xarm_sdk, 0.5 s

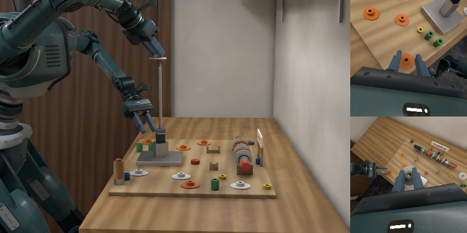R 441 2 361, 49 51 -71, 72 -70 0, 20. L 377 255 65, 48 -50 -72, -72 -69 0, 37. Base. Camera 608 -1625 453, -7 98 -18, 100 7 0
right.set_servo_cartesian([441.1, 2.4, 361.2, -179.7, -44.9, 45.7])
right.set_gripper_position(157)
left.set_servo_cartesian([377.5, 255.1, 65.4, 179.9, -43.9, -46.1])
left.set_gripper_position(285)
base.move(0.0, 0.0, 0.0)

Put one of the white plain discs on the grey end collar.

right.set_servo_cartesian([445.7, 7.7, 323.9, -179.8, -45.1, 45.7])
right.set_gripper_position(0)
left.set_servo_cartesian([377.4, 255.0, 65.5, 179.9, -44.0, -46.1])
base.move(-0.1, -0.1, 0.0)
